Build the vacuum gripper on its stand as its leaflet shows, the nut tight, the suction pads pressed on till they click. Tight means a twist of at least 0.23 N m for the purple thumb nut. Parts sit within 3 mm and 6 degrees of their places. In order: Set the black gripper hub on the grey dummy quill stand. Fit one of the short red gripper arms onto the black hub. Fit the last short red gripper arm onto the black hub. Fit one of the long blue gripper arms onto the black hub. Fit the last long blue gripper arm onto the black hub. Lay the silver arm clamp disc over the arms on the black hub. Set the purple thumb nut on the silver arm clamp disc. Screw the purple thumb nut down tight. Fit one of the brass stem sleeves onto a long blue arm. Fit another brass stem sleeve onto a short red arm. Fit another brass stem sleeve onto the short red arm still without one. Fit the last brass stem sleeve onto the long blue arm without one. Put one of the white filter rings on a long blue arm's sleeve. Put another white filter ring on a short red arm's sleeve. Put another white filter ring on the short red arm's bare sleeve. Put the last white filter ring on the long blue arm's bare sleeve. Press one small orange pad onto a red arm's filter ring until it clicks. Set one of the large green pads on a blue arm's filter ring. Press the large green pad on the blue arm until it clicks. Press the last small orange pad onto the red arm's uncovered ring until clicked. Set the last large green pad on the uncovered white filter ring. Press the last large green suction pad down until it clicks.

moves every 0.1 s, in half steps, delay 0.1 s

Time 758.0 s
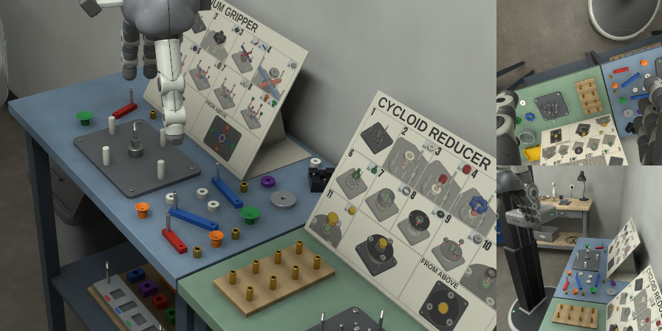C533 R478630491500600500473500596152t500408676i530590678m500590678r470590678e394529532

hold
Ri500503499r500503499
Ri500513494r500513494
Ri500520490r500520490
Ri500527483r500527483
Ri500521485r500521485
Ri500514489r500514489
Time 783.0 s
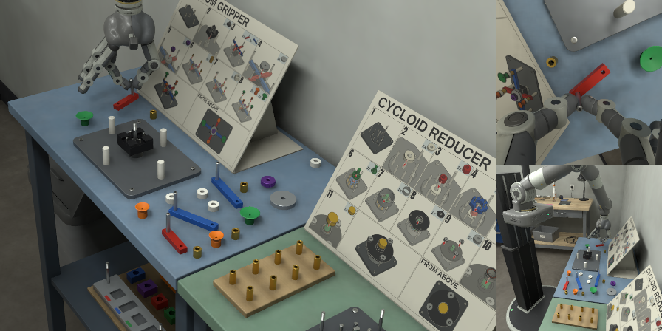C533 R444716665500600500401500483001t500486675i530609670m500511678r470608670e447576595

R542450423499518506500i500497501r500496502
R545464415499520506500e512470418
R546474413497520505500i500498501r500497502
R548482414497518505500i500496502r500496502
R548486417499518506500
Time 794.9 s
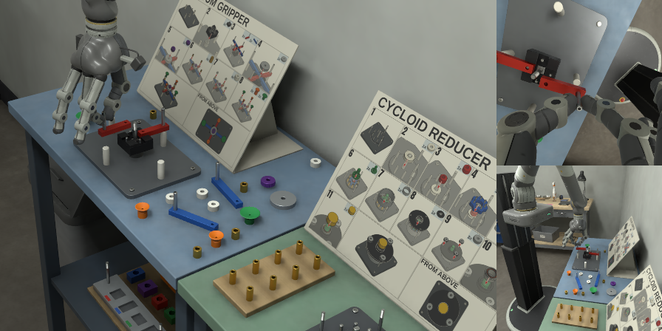C533 R437705604498600496442495419001t500486675i530598676m500511678r470594676e440553553

R502510501496502502500
R502508501496504502500
R502508501
R500510500499502502500
R500510500
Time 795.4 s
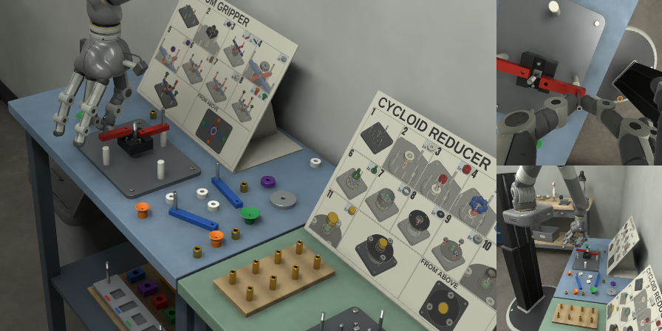C533 R437707604495600493440491420001t500486675i530598676m500511678r470594676e443556555

R502508501
R500508500
R500508500
R500508500
R500508500
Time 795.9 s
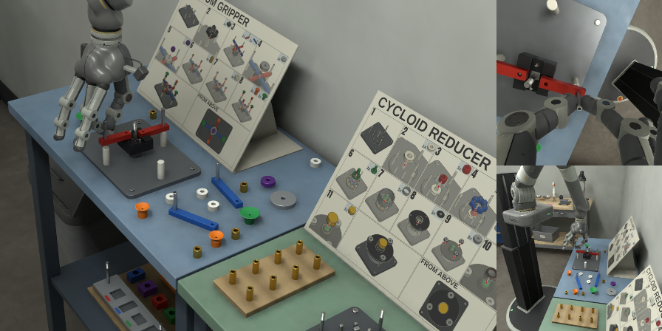C533 R438710604495600493440491420001t500486675i530598676m500511678r470594676e445558556

R500508500501500498500
R500508500502500497500
R498508499502500497500
R498508499502500497500
R498508499
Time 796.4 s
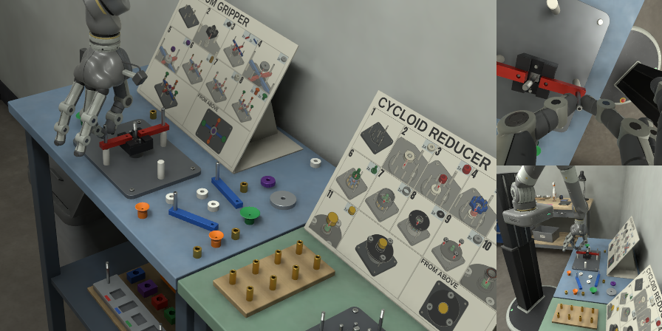C533 R437713604497600494440493420001t500486675i530598676m500511678r470594676e446559558

R500504500
R500500500
hold
R500500500
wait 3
Rt500510496m500484493
Rt500502499m500497499
R500498500t500499500m500501500
Rt500497500m500502500
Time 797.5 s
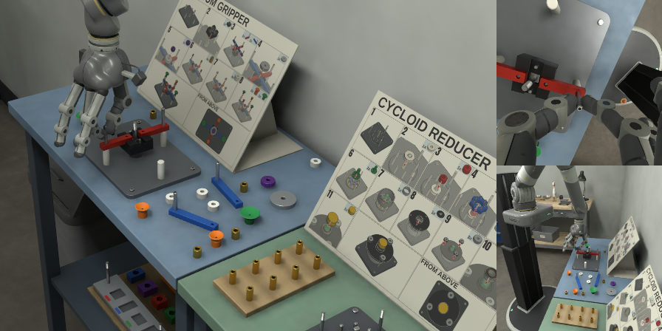C533 R437713604497600494440494420002t500486675i530598676m500512678r470594676e446559559

Rt500496500m500503500
R500498500t500494500i500505497m500506499r500506498
R501482498i500515491m500506499r500518491
R506466494500502500500i500516490r500518490
R521466478500512500500i500516489m500502500r500516490
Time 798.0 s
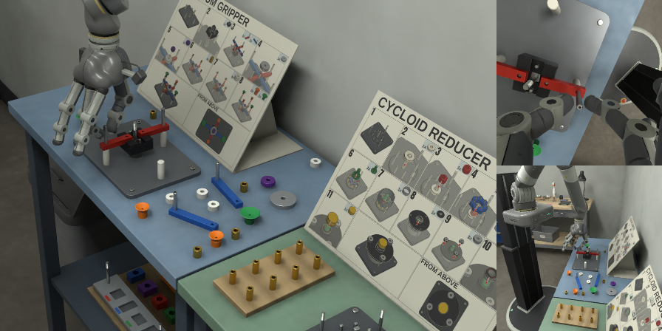C533 R438711604497600494440494420014t500480676i530603672m500518678r470601673e445557558

R537478462502520501500i500513490r500514490
R552492450503528499500i500510492r500511491
R562502442503534499500r500507494
R565508436503534499500i500503497
R566512435501534498500i500502498
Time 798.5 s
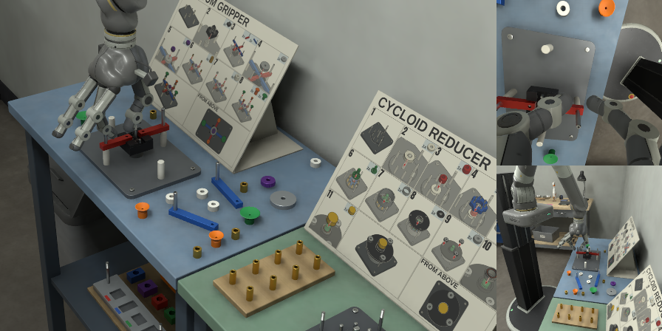C533 R448706594497600496425495435018t500478676i530623659m500520678r470622659e441553545

R563512435502536497500r500501499
R562512437502536497500
R562512437502534497500
R564514438500532496500e506520456
R555518445499530497500e509522466
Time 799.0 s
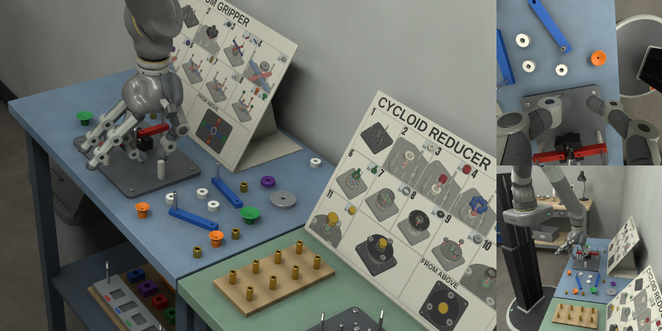C533 R466709576498600500407498463018t500478676i530624657m500520678r470624657e441556532

R542522458501524498500
R527522475499514497500
R514520485499508497500
hold
R501502498
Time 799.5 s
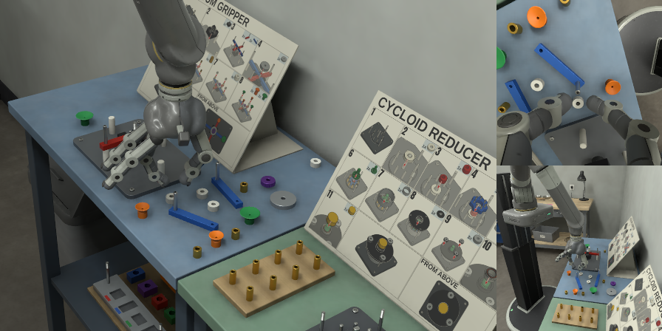C533 R476715566499600500402499482018t500478676i530624657m500520678r470624657e444562526

hold
hold
R499514502
R498530503
R500538504
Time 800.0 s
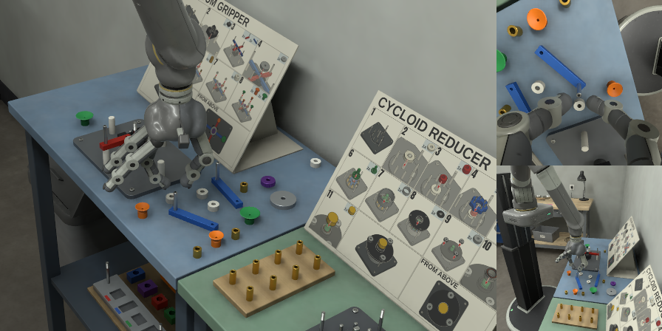C533 R476717566500600500402500482018t500478676i530624657m500520678r470624657e445563526

R501536503
R500526500
R500516500
R500508500
hold
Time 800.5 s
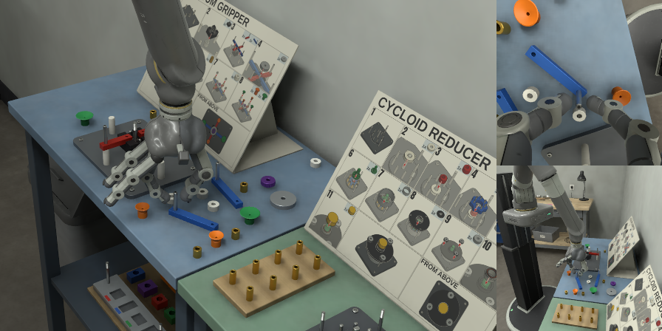C533 R476724566499600500402500482018t500478676i530624657m500520678r470624657e450568529

hold
Rt500504500m500497500
Rm500496500
Rt500505500m500496500
Rt500505500m500496500
Rt500504500m500496500
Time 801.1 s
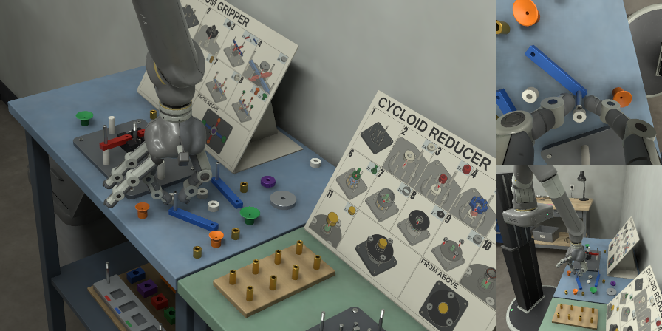C533 R476725566500600500402500482010t500483676i530624657m500516678r470624657e450568529

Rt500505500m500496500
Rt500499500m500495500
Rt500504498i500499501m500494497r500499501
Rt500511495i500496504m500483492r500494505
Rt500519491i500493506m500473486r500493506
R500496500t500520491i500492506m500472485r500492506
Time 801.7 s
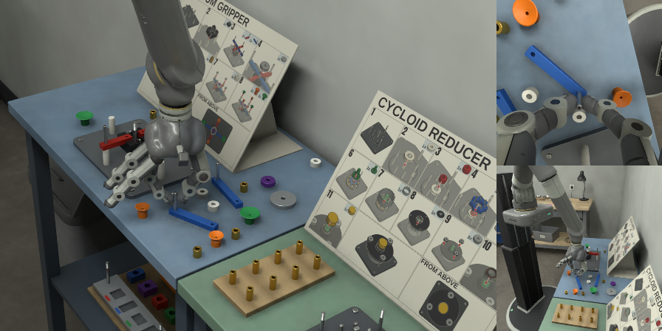C533 R476725566500600500402500482002t500486675i530622659m500512677r470621660e450568529

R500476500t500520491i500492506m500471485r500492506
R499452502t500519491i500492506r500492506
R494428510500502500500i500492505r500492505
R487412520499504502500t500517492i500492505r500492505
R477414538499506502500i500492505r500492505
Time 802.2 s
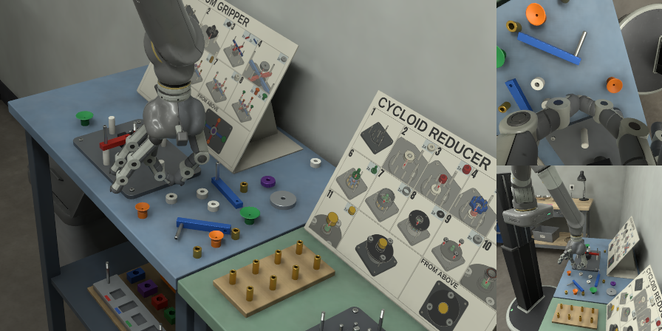C533 R475713568500600500401500483000t500490674i530609668m500507676r470609669e444561528

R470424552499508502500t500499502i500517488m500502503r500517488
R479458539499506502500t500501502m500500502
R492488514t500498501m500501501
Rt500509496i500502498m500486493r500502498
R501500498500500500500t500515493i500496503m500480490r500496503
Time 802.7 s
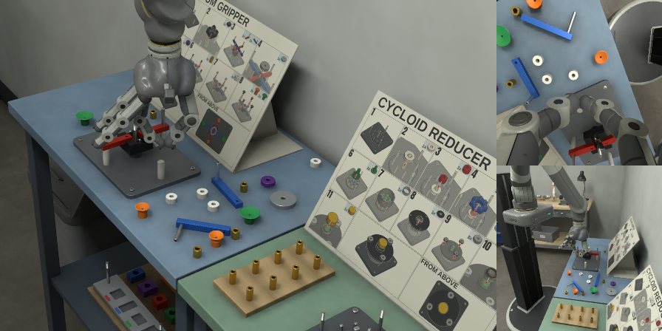C533 R471700576499600499401499487000t500488676i530623658m500509678r470623658e435551531

Rt500508498i500497502m500485494r500498502
Rt500481507i500503497m500513505r500503497
Rt500451510i500503497m500551509r500505496
Rt500428503i500504497m500569505r500505496
Rt500441497m500567495r500505496
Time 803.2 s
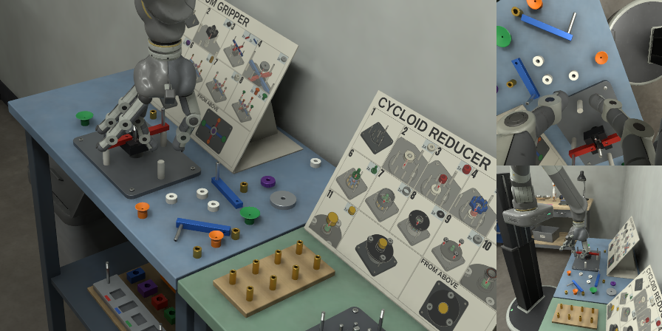C533 R471700576499600499401499487051t500463685i530616665m500537686r470619662e435551531

Rt500458491i500505496m500540491r500504496
Rt500480493i500505496r500503497
Rt500488495i500505495
Rt500495497i500505496m500500499
R503490495t500506498m500491500
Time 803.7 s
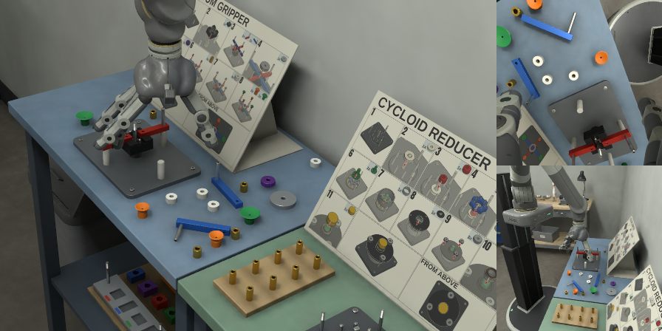C533 R471700576499600499401499487152t500411678i530621660m500590678r470624657e435551531

R510478487500502500500t500509499m500489500
R520480475500504500500t500510499m500489499
R528492466501504503500t500509499m500490499
R533504462501506503500t500507499m500489499
R531510460501506503500t500506500m500488500
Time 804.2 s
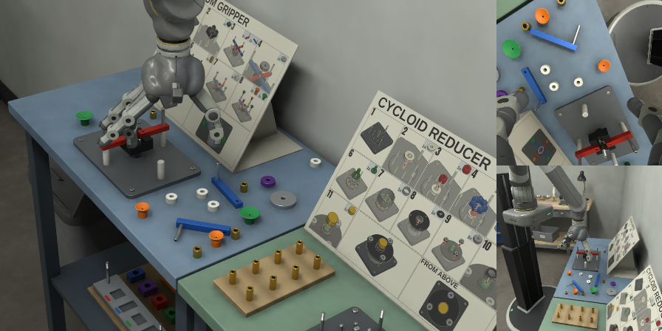C533 R476697570499600499401498490127t500423676i530625657m500573678r470625657e433550527

R530514462499506502500t500506500m500487500
R530516462500506500500t500507500m500487501
R529518464500504500500t500508499m500487500
R529520464500504500500t500509500m500488500
R528524466499506502500t500509500m500488496
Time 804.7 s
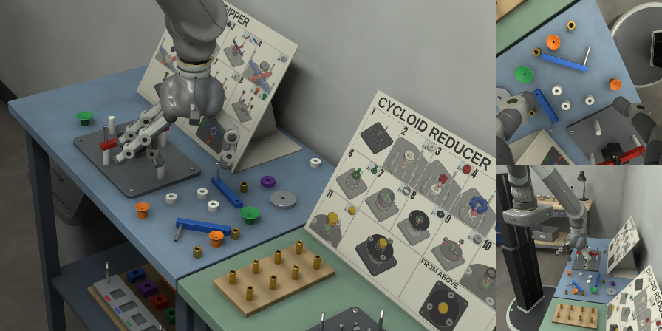C533 R483700560497600500400497494101t500431676i530625657m500556678r470625657e436555521

R528526466499506502500t500509500m500488490
R526528469500504500500t500510500m500487483
R524530468500504500500t500510500m500489487
R522534471500504500500t500510500m500490492
R521538473500504500500t500511494m500497498
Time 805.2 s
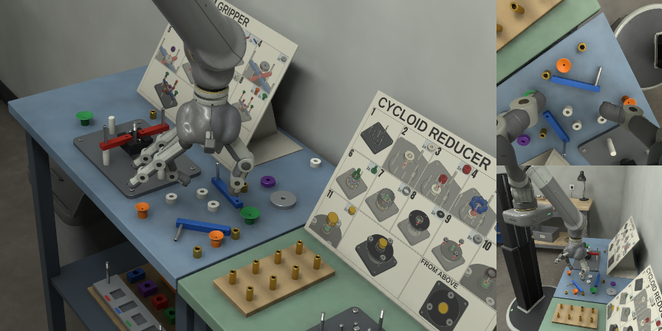C533 R491709550495600500400495500064t500445676i530625657m500533661r470625657e441563516

R520540475t500512489m500496499
R517540480500502500500t500511485
R514544485t500513487
R510546487500502500500t500510492
R507540493t500505499m500499500
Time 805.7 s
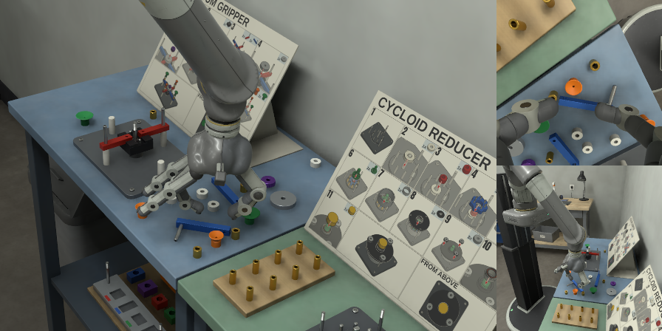C533 R496719545494600500400494502042t500463662i530625657m500529660r470625657e447573513

R503532495t500498504i500497503m500492497r500497503
R500520500t500495502i500500499m500499500r500501500
Rt500501498
Rt500501497i500500499m500498499r500499500
Rt500498499i500503497m500502501r500500499
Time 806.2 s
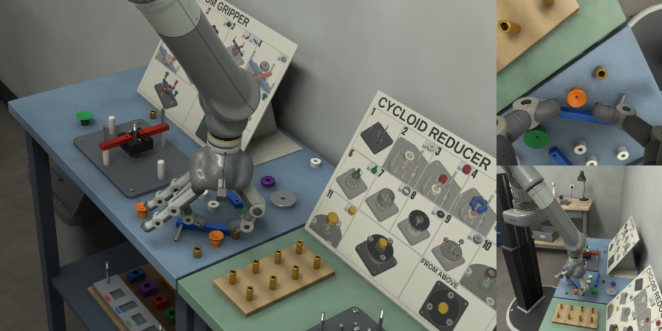C533 R497727544494600500400494502037t500465660i530622660m500526659r470624657e450578513

Rt500503499r500502498
R500510500500502500500m500503501
R502524501
R502534501r500505496
R502538501
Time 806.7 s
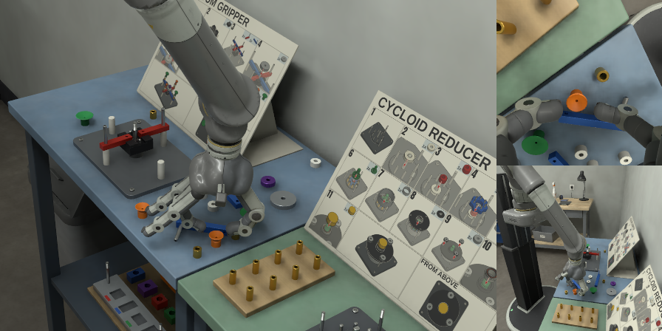C533 R497730544494600500400494503035t500469658i530620661m500528660r470622659e451580514

R500532500t500501500r500502498
R501520498
R500510500
hold
hold
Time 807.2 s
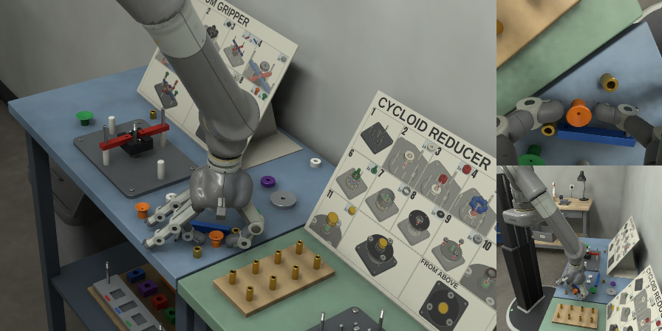C533 R497736544494600500400494503034t500470658i530620661m500528660r470625657e454585514

R500500500t500502500m500498500
R500500500500502500500t500505500m500495500
hold
Rt500504500m500495500
Rt500503500m500495500
Rt500503500m500495500
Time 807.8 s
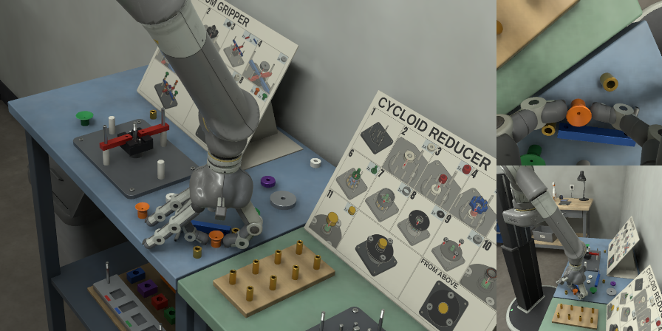C533 R497736544495600500400494504025t500474658i530620661m500523660r470625657e454585514

Rt500503500m500495500
Rt500504500m500495500
Rt500504500m500495500
Rt500501499m500498500
Ri500504497m500498498r500498501
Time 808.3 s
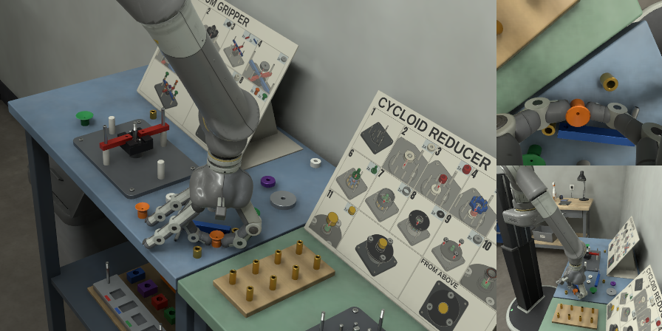C533 R497736544495600500400495504014t500478659i530620661m500516661r470625657e454585514

Rt500502498i500501499m500495497r500494505
Rt500504498i500496503m500493496r500493506
R499496502i500492506m500494497r500492506
R499480506t500505498i500492506m500494497r500492506
R493462515497498501500i500492506m500494498r500492506e488470504
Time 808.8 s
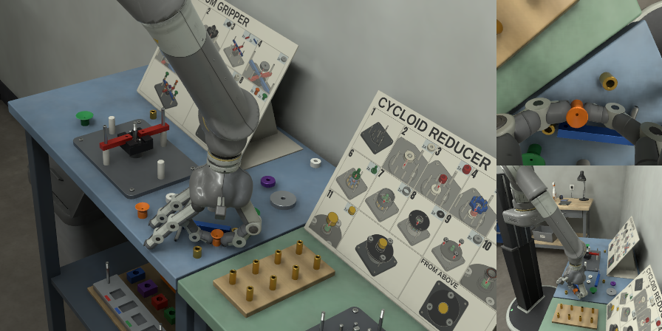C533 R497736544494600500400494504011t500479657i530616664m500513659r470616664e454585514

R482450541493498500500i500492505r500492505
R472448569490498501500t500504499i500492505m500494498r500492505
R467454588490498501500i500492505r500492505
R465460591489496503500t500505499i500492505m500494498r500492505
R464462590491494504500i500493504r500492504
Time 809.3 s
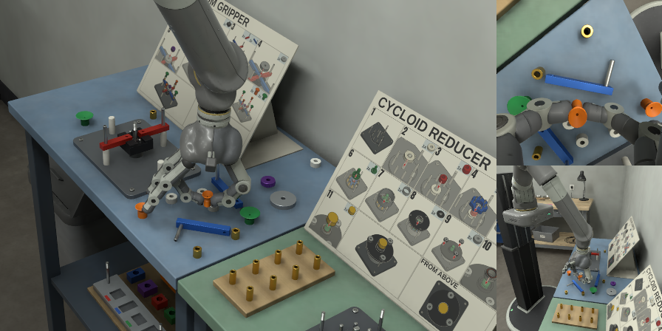C533 R491723560495600493400495502008t500481657i530604672m500512659r470604672e452573526

R464466593493494503500i500496502m500493497r500493503
R461470594493494503500
R458470592493496503500t500505498i500498501m500492497r500497502
R452472590497496505500
R447474587
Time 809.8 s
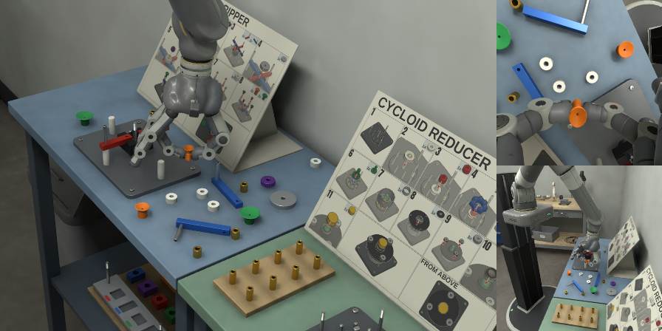C533 R480714585493599486400492498007t500481658i530598675m500512660r470596676e452566545

R443478582501500505500e496494533
R438480579503502507500
R432484576505504508500
R431488575506506506500
R431494575506506506500
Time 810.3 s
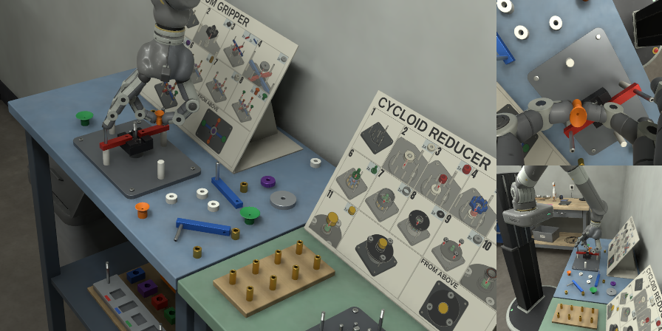C533 R462708608488599488401488499007t500482658i530598676m500512660r470595677e450563556

R430500577507506504500
R433508579506508501500
R438516582505508496500
R446528584504506493500
R451536585504504493500
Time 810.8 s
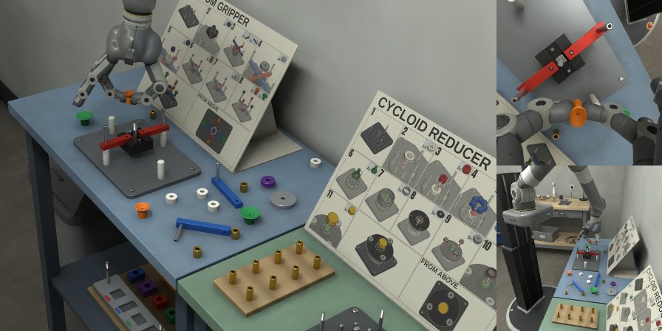C533 R444710630488599494401488505007t500482658i530598676m500512660r470595677e449564570

R460540585502504492500
R464542586504502490500
R468546586505498491500
R475548583508496495500
R482548571508494498500e499552551
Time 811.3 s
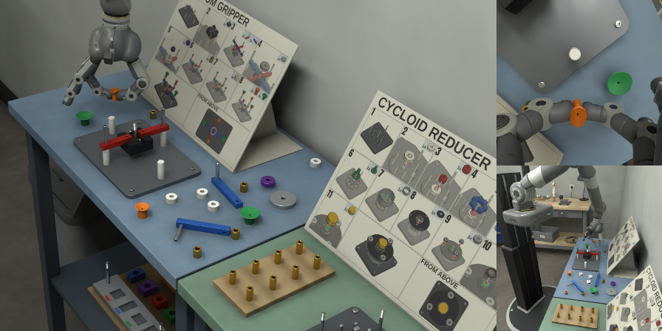C533 R434723654494600497400494506007t500482658i530598676m500512660r470595677e445573595

R489544552505494499500
R493536531
R496526514503498499500
R500514504
hold
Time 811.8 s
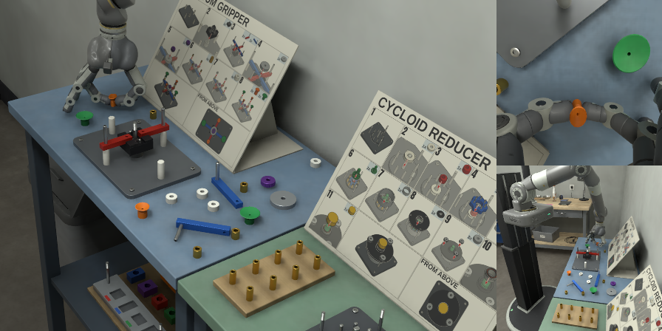C533 R432732664495600499400495503007t500482658i530598676m500512660r470595677e445585606

hold
hold
hold
Rt500504498i500504498m500492495r500505498
Ri500506497r500506497
Rr500506497
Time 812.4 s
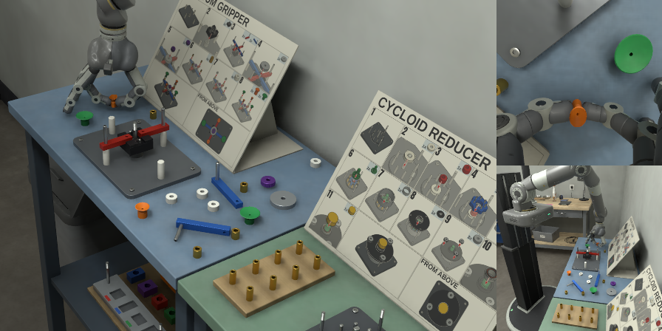C533 R432733664495600500400495503007t500482658i530599675m500512660r470598676e445585606

Ri500506497r500506497
Ri500506497m500493496r500506497
Ri500505497r500506497
Ri500503498r500505497
Ri500502499r500504497
hold
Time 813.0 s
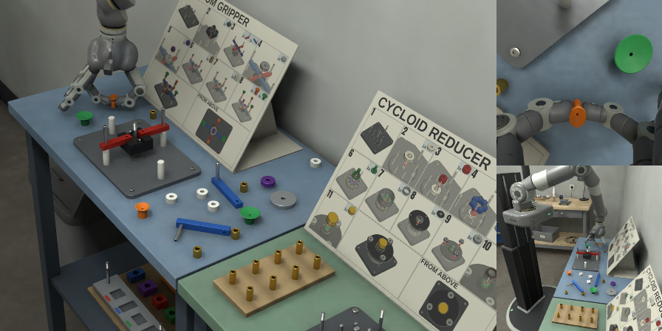C533 R432733664495600500400495503006t500482658i530607671m500512659r470609670e445585606

hold
R500508500
R500514500
R500516500
R500514500502500501500
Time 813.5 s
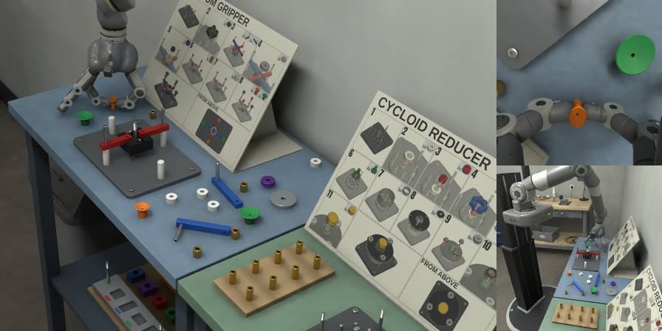C533 R432734664495600500400495503006t500482658i530610669m500512659r470605672e445586606

hold
Ri500502499r500502499
hold
Ri500502499r500502499
Rt500503498m500495497
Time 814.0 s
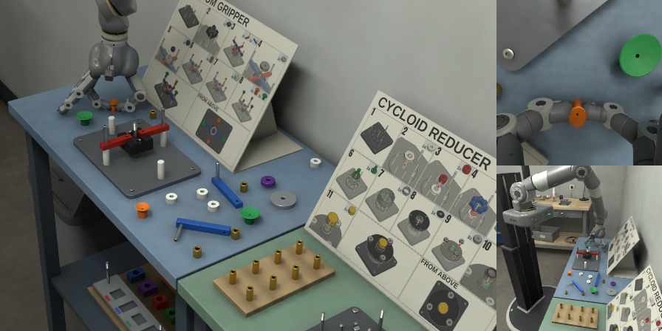C533 R432736664494600501400494503006t500482658i530612668m500512659r470607671e446588606

Rt500501499i500501499m500498499r500499500
Rt500499500m500501500r500499501
Rt500498500m500502500r500501500
R501500498t500497500i500499501m500503500r500503498
Rt500496500m500503499r500499500
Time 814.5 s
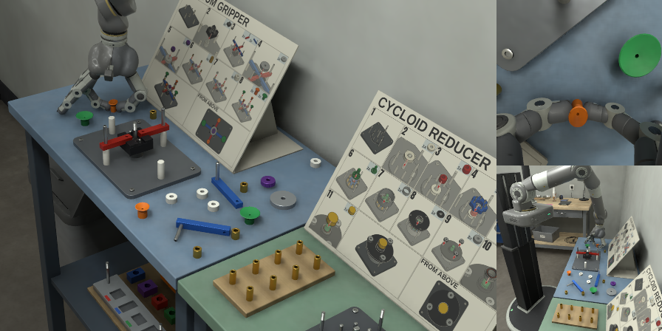C533 R432736664494600501400494503011t500480658i530612667m500514660r470608670e446588606

Rt500488500i500506496m500514499r500502498
Rt500488501i500508493m500514500r500513490
R503498499t500494500i500506495m500509500r500513490
R502482501t500499500i500505496m500503501r500517486
R499462502502500501500i500506496r500510492
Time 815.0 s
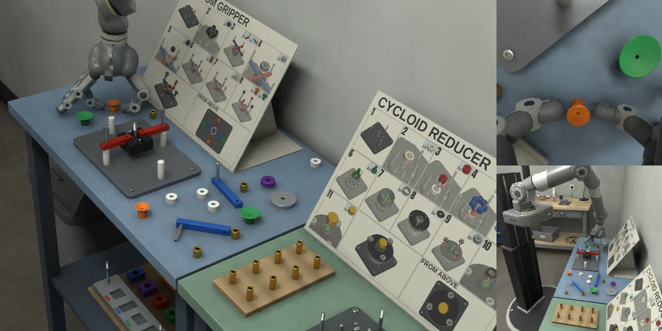C533 R432736664494600500400494503036t500469658i530615665m500528660r470614666e446587606

R500454500r500509492
R500456500i500506495r500505496
R500474500i500505495
hold
Ri500502498
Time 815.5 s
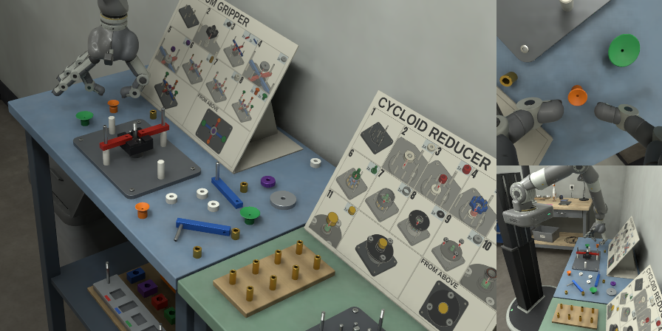C533 R432726664494600501400494503035t500470658i530623659m500528660r470624657e445580602

Rr500502498
R499496497t500504500m500496500r500502498
R504480486500502500500t500505500m500495500
R509464470m500495500
R518454443499504497500t500503500m500495500
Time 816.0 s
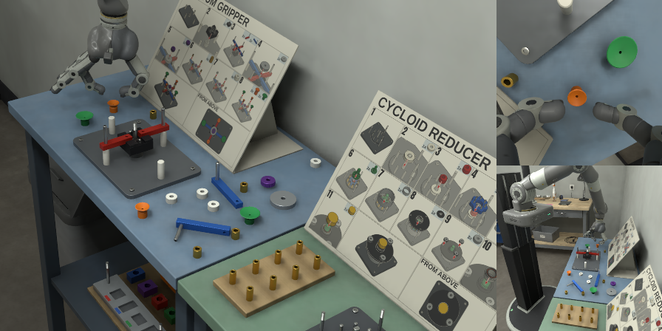C533 R432724663494600501400494503030t500472658i530625657m500525660r470622659e445579600

R524456419500506496500t500503500m500496500
R529462407500506496500t500503500m500497500
R533470403499504497500t500503500
R537478405500504500500t500500499i500499501m500497499r500502498
R537482405500506500500t500502500i500500501m500499500e505470423
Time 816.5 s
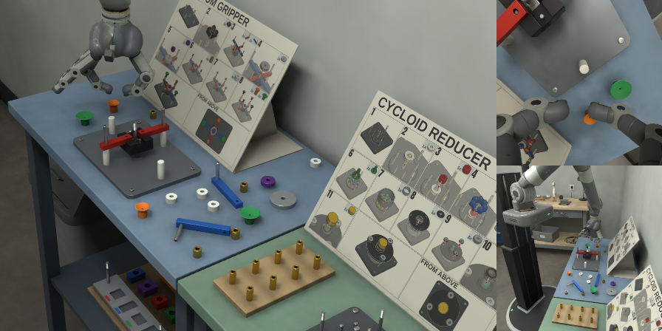C533 R439713642497600502400497508020t500476658i530625657m500520660r470622659e443563584

R538486404500506500500t500501499i500499501m500497499
R540490405500504500500t500501500i500500499m500501500r500504496
R542494404501504498500t500501500
R542498404501504498500i500504496
R541502403502504501500i500503497r500505496
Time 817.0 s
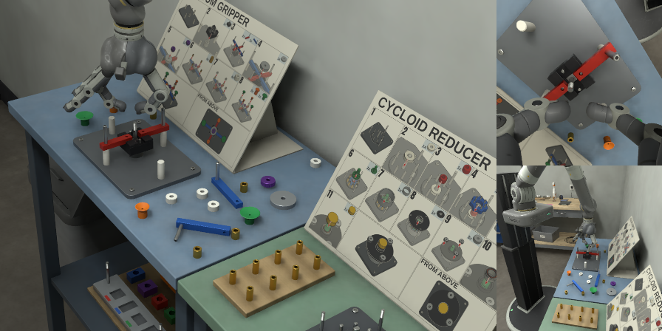C533 R449710618498600503401498512017t500478658i530621660m500518660r470622660e443556564

R541506403502506501500i500503497
R542510404503504499500i500503497r500503497
R541514406503504499500i500503497
R541516406503504499500i500503497r500499500
R542520404503504499500
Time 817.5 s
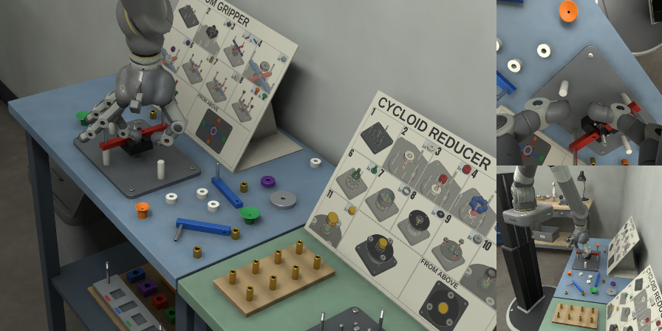C533 R461712589498600506401497516018t500478658i530619662m500520660r470625656e443556543

R541522406504504498500i500506494
R541524406504504498500i500507494r500501500
R537528408505504499500r500500501
R538530411505504499500i500505496r500500501
R533532424505504499500i500502498
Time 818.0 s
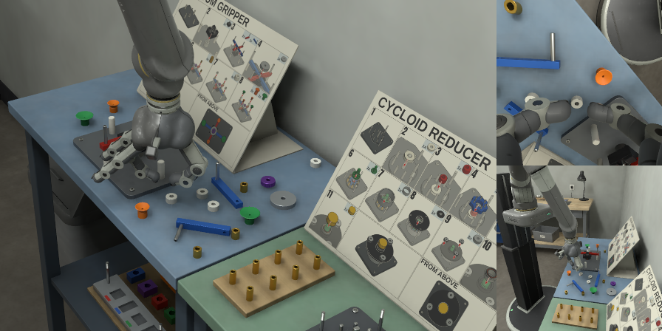C533 R472718563499599511402497519018t500478658i530622659m500520660r470626656e442563520

R525532440i500501499
R517528461501502498500r500501499
R508522479
R502512492
R501502498500500500500
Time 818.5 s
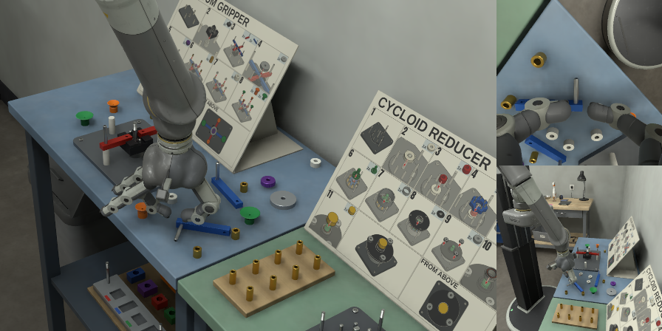C533 R478727549500599514402497521018t500478658i530624657m500520660r470623658e442572507

hold
hold
R500514500
R502530501500498500500
R502538501
